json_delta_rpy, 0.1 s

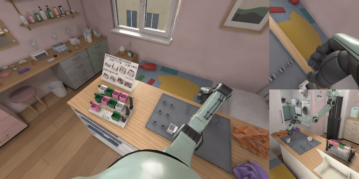R 774 -284 169, -1 -11 -99, 99 11 -3, 14, tips 19 40 148, 31 72 150, 9 73 149, -13 48 80. Base. Camera 105 28 845, 64 24 -73, 35 -94 0

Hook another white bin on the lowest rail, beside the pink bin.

{"arm": {"position": {"x": 2.8, "y": -14.5, "z": -7.1}, "rotation": {"roll": -0.7, "pitch": -0.3, "yaw": -4.0}}}
